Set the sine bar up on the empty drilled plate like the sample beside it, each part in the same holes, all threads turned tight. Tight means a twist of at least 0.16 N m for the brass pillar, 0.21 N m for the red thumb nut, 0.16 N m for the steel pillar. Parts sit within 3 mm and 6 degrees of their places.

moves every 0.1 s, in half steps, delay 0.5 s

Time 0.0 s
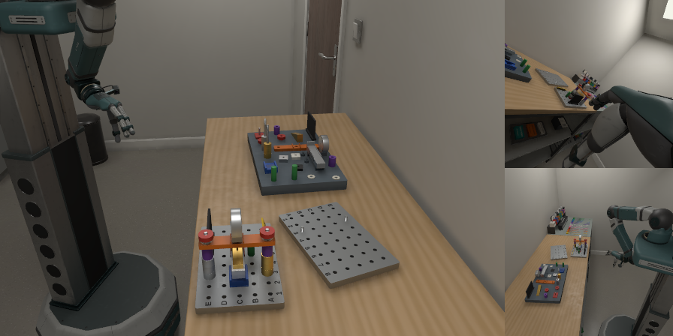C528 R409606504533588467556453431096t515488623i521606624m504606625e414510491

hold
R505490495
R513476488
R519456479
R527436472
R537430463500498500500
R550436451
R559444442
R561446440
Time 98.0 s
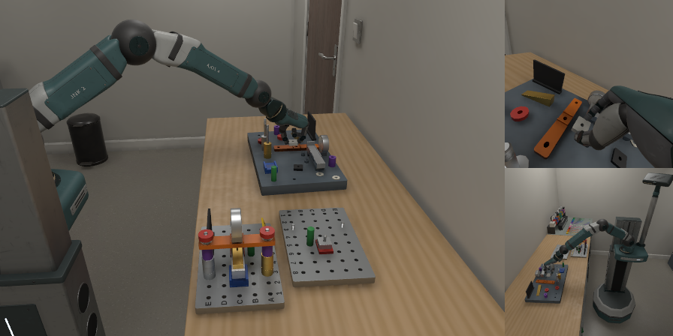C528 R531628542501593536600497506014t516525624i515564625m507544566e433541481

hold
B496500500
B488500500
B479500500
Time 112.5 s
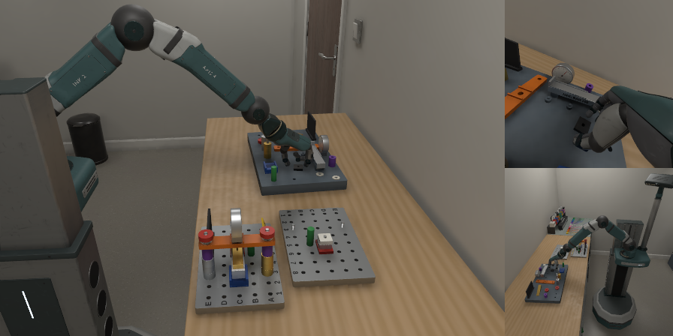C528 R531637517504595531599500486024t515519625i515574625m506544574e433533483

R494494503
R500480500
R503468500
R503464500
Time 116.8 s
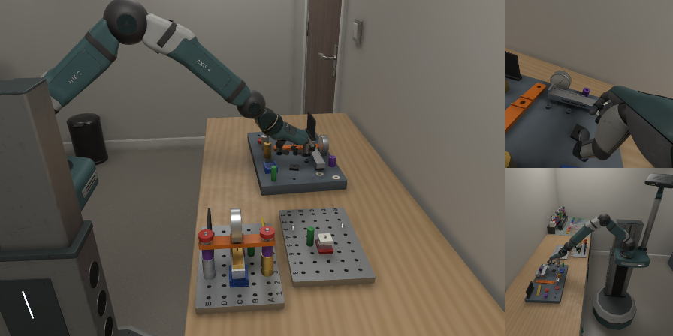C528 R530632517507593535598500482020t517522606i517571608m506543574e430529482

R500522500
R500520500
R500518500
R499516501t500500501
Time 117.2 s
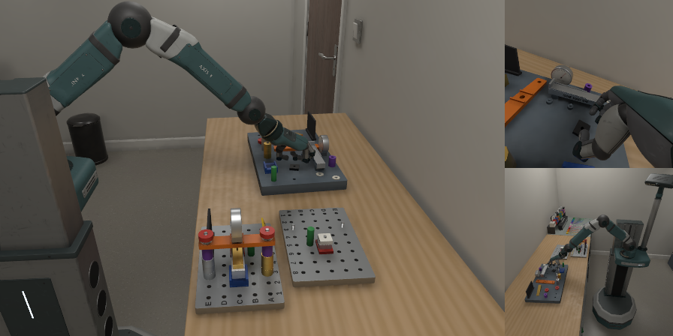C528 R530636517507593535598500482020t517522606i517571608m506543574e432531483

R499512499
R499504499
Rt499499500
hold
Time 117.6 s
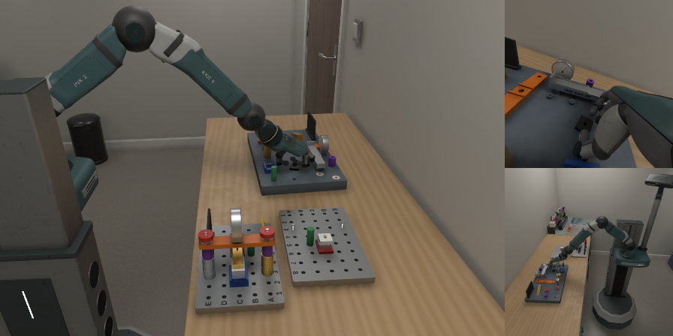C528 R530640517507593535598500482020t517522606i517571608m506543574e434534483

Rt500504500i500495500
hold
Rt500504500i500495500
Rt500503500i501495500
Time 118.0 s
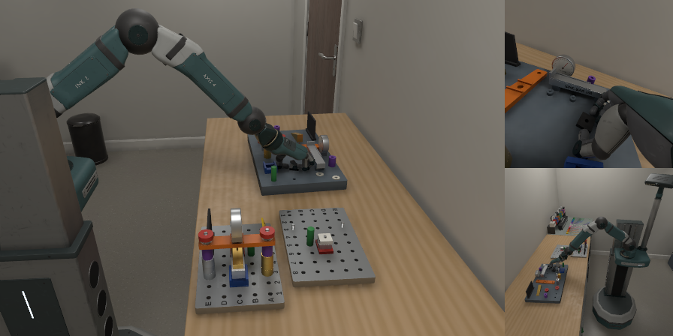C528 R530643517506593535598500482020t517523607i517571608m506543574e435535484

Rt499498500i500499500
Rt500500499i501498499m500500499
Rt500503498i500496497m500500497
Rt501505498i501495497
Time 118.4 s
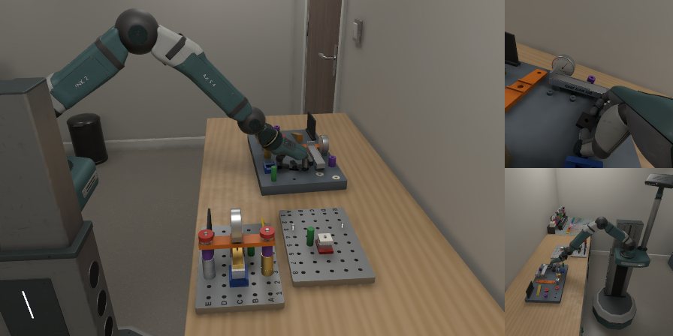C528 R529643517506593535598500482016t517525607i517568608m506543574e435535484

R500498500m500500497
R500490500t501505498i501494498m500500497
R500478503m500500497
R500464508500500500500t500505498m500500497
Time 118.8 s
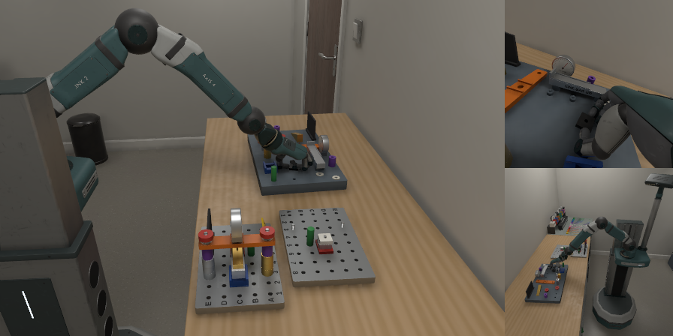C528 R529643517507593535598500482015t517525607i518566608m506543574e435535484

R501454518500498500500
R503454545500492500500m500500497
R503462575500488500500
R505474598500486500500m500500497
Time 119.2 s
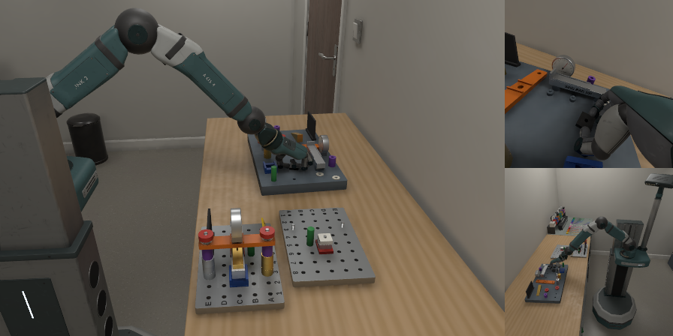C528 R530642517507593535598500482013t518527606i518566607m506543570e434535484

R506484605500484500500
R505492606500484500500
R505492604500486500500m500501499
R504494594500488500500
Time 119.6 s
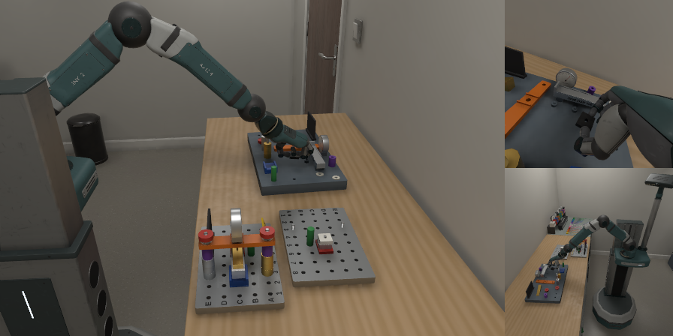C528 R530633522506593536599500484013t518527606i517566608m506544567e431531485

R502496579501490499500
R501496558501492499500
R502496538
R499498520500498500500
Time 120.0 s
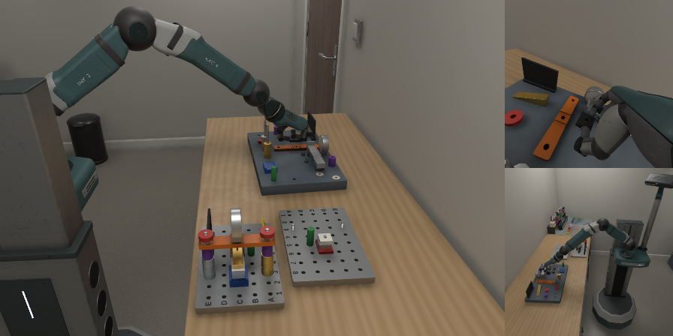C528 R531630543501593536600500496013t518527606i517566608m506544564e432535493

hold
hold
hold
hold
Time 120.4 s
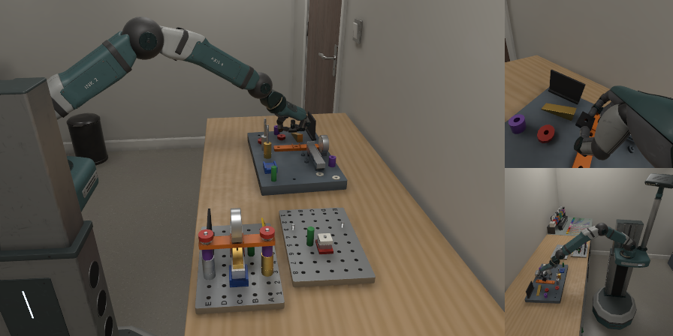C528 R532629559499593536600500503013t518527606i517566608m506544563e433542499

B496500500
B489500500
R501498499 B481500500
B473500500
B465500501
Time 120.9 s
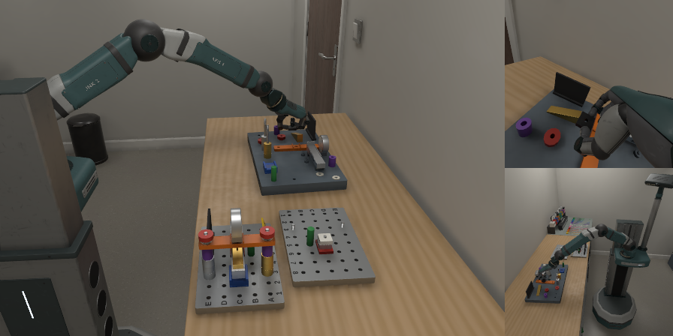C528 R532628562498593536600500504013t518527606i517566608m506544563e434543500

B458500501
B452500501
B446500501
B440500501
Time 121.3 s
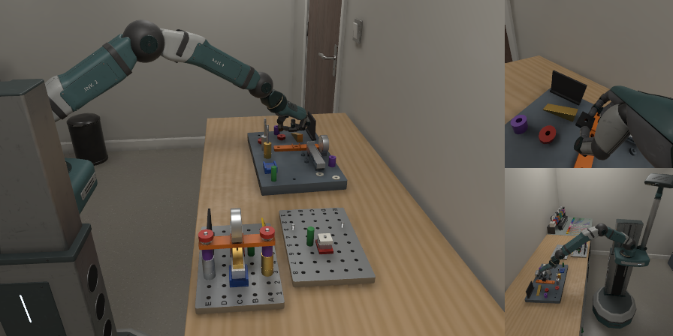C528 R532628558498593536600500504013t518527606i517566608m506544563e434543496

B436500501
B433500501
B430500502
B428500502
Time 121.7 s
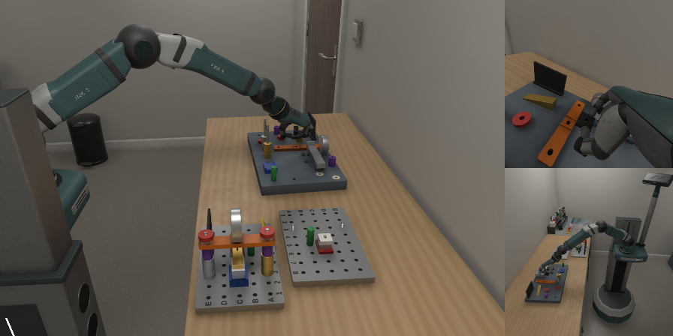C528 R533628541498593536600500505013t518527606i517566608m506544563e435543480

B427500501
B427500501
B427500501
B429500502
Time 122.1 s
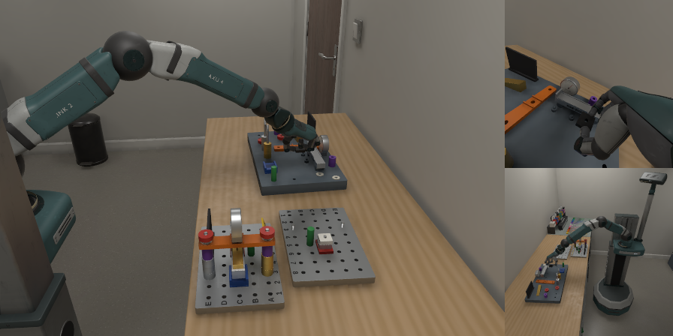C528 R533628515498593536600500505013t518527606i517566608m506544563e436543453

B431500501
B434500501
B438500501
B444500501
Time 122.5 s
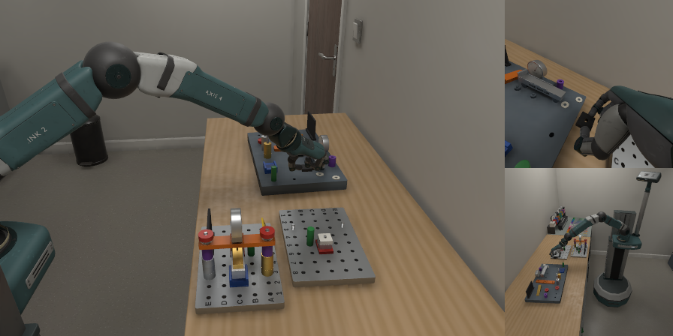C528 R535628485498593536600500505013t518527606i517566608m506544563e437543423

B449500501
B456500501
B462500501
B470500501
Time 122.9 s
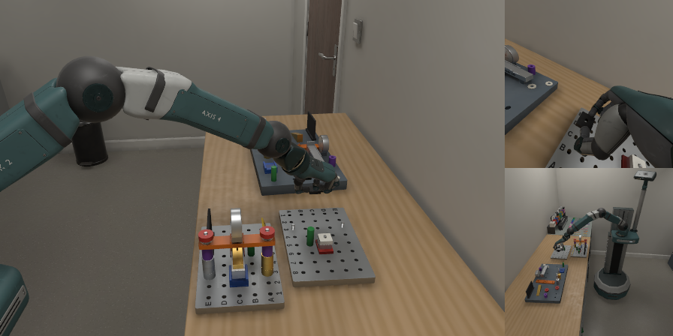C528 R536628456498593536600500506013t518527606i517566608m506544563e438543393

B477500501
B485500500
Rt498504498i501493497
hold
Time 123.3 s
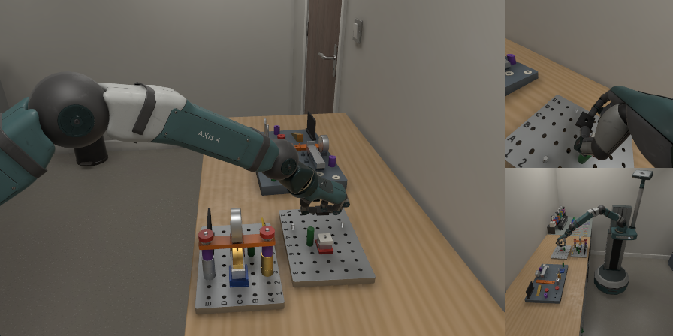C528 R537628434498593536600500506013t518527606i517566608m506544563e440543372

hold
hold
hold
R501494507
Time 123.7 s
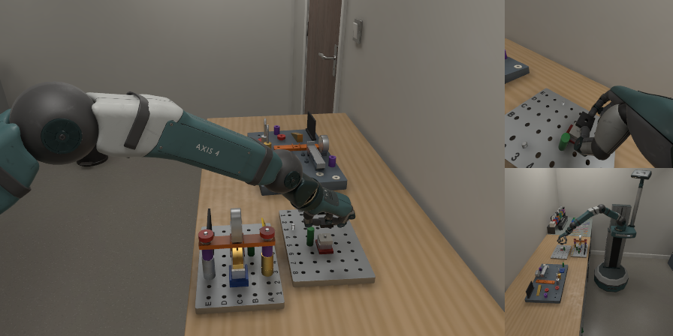C528 R537628424498593536600500506013t518527606i517566608m506544563e440543361

R499492514498498501500
R499508511
R500526506
R501534502
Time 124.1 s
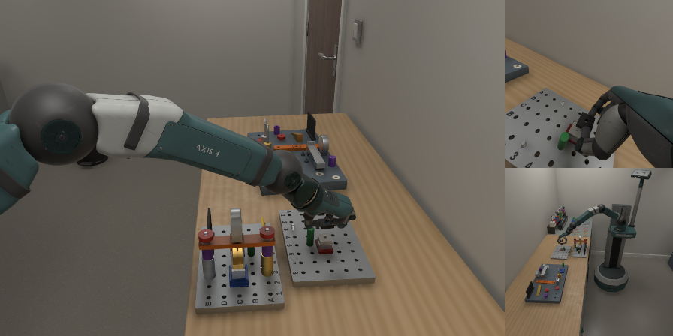C528 R537628424498593536600500506013t517527606i517566608m506545563e440543361

R500530500
R499520498
R500510500
R500506500
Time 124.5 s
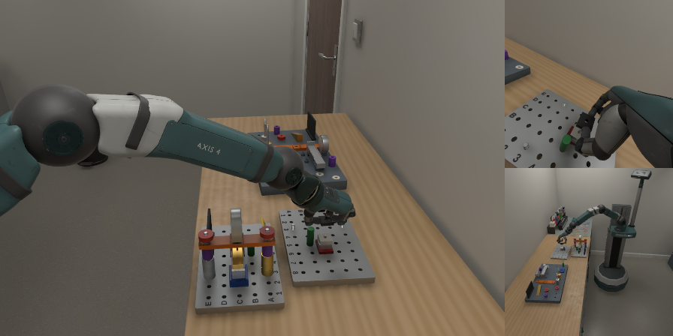C528 R537628426497593536600501507013t517527606i517566608m506545563e440544362

hold
Rt501504498
hold
hold
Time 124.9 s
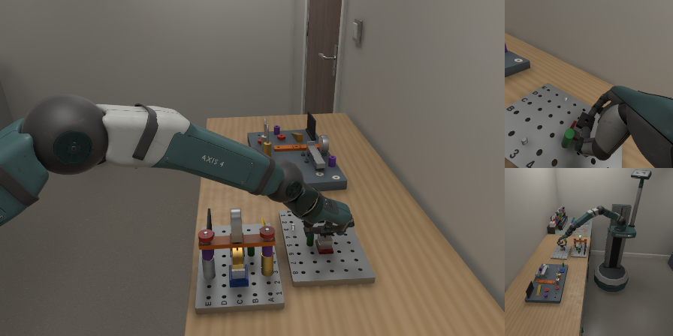C528 R537634426497593536600501507013t517527606i517566608m506545563e442547363

hold
hold
hold
R500500500503502500500
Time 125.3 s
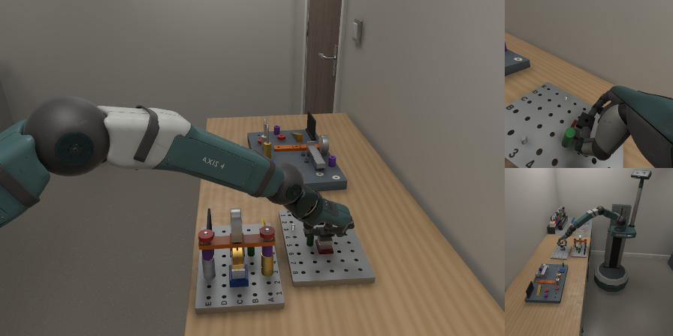C528 R537635426497593536600501507013t517527606i517566608m506545563e442547363

R498502501
R498502501501502502500
R500500500501502502500
R500500500503504500500
hold
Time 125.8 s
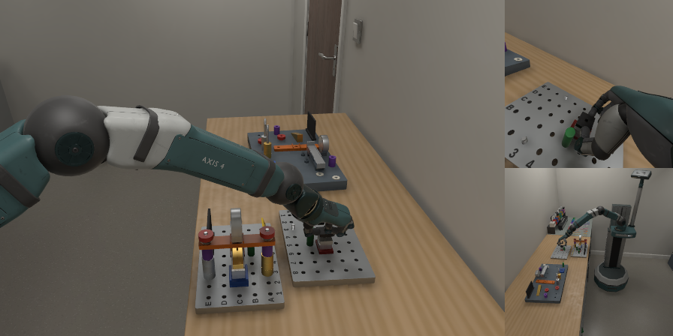C528 R537635426497593536600501507013t518527607i517566608m506545563e442547363

R500500500501502502500
R500502500501502502500
R500502500501502502500
R500506500503502500500
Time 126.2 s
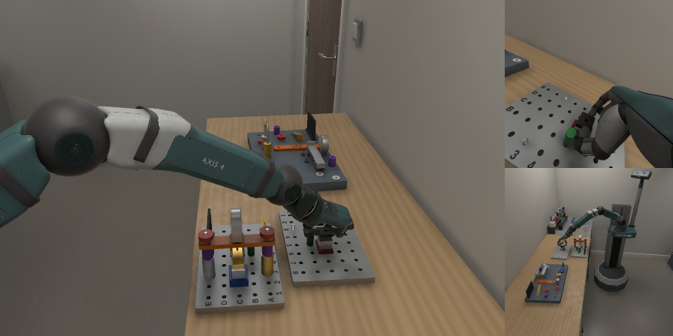C528 R537636426497593537600502505013t518527607i517566608m506545563e442548363

R500508500
R500510500
R500510500
hold
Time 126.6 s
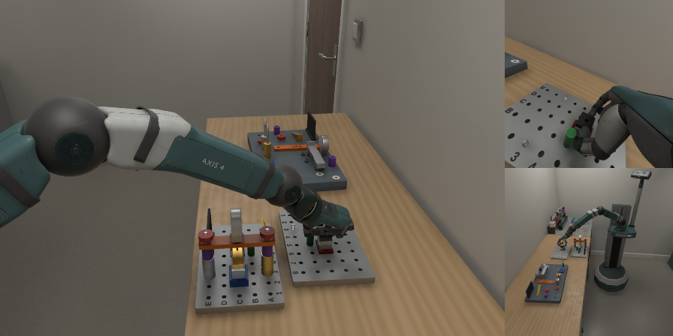C528 R537636426497592539600502503013t518527607i517566608m506545563e442548363

hold
hold
Rt500502499i501496499
Rt499500500i500499500
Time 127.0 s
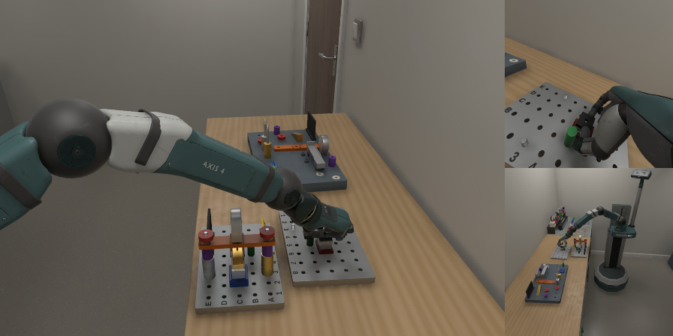C528 R537638426497592539600502502013t518527606i517566608m506545563e442548363

Rt500498500i500502500
Rt499495501i499504499
Rt499495500i499505500
Rm500500501
Rm500499505
Ri500501500m500500506
R500496500m500500506
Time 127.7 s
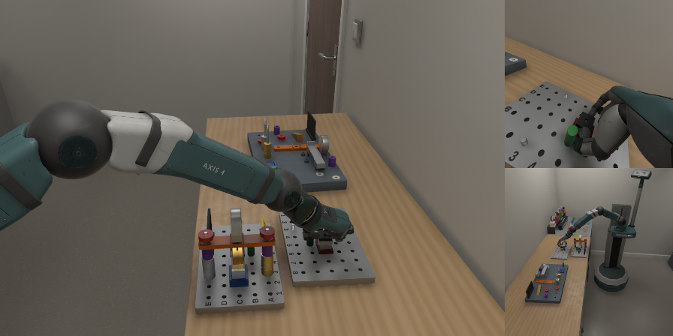C528 R537638426497592539600502502015t517526607i517567608m506545563e442549363

R500486500m500500506
R500478500
R500478500m500500503
R500480500
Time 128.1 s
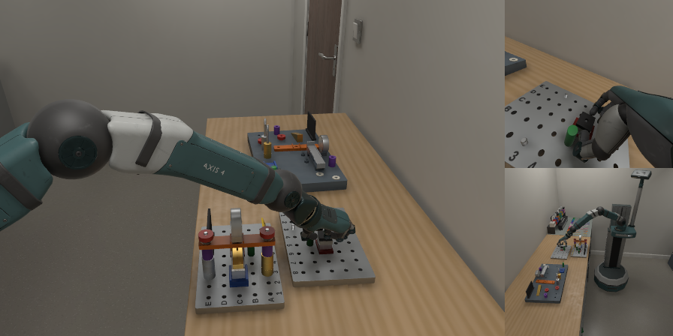C528 R537638426497592539600502502021t517521607i517571608m506544566e443549363

R500478500m500500501
R500478500
R499480498
R500486500
